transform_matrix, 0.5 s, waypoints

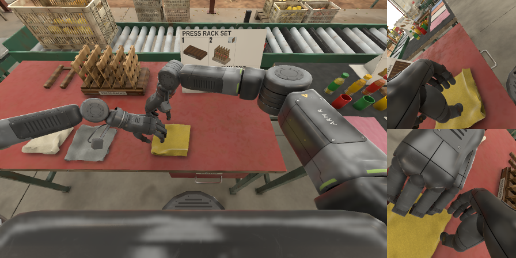R 435 135 905, 1 -18 -98, 1 98 -18, 38, tips 15 20 124, 21 74 125, 4 74 125, -12 73 121, -28 75 109. L 334 152 904, 1 -17 -98, -5 98 -17, 39, tips 15 -20 124, 21 -74 125, 4 -74 125, -13 -74 122, -27 -76 109. Base. Head 0 57. Camera 68 3 1416, 53 0 -85, 0 -100 0
right matrix: -1.000 0.009 0.006 0.435 0.008 0.984 -0.180 0.135 -0.008 -0.179 -0.984 0.905; gripper: 0.038; thumb: 0.015 0.020 0.124; index: 0.021 0.074 0.125; middle: 0.004 0.074 0.125; ring: -0.012 0.073 0.121; little: -0.028 0.075 0.109
left matrix: -0.999 -0.054 0.007 0.334 -0.054 0.983 -0.174 0.152 0.002 -0.174 -0.985 0.904; gripper: 0.039; thumb: 0.015 -0.020 0.124; index: 0.021 -0.074 0.125; middle: 0.004 -0.074 0.125; ring: -0.013 -0.074 0.122; little: -0.027 -0.076 0.109
base: 0.000 0.000 0.000
head: 0.001 1.002

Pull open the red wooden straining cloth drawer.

right matrix: -1.000 0.009 0.007 0.435 0.008 0.984 -0.179 0.135 -0.008 -0.179 -0.984 0.905; gripper: 0.039; middle: 0.004 0.075 0.125; ring: -0.012 0.074 0.121; little: -0.028 0.076 0.109
left matrix: -0.999 -0.053 0.008 0.334 -0.054 0.983 -0.174 0.151 0.002 -0.174 -0.985 0.904
base: -0.010 0.028 -0.085
head: 0.004 1.001
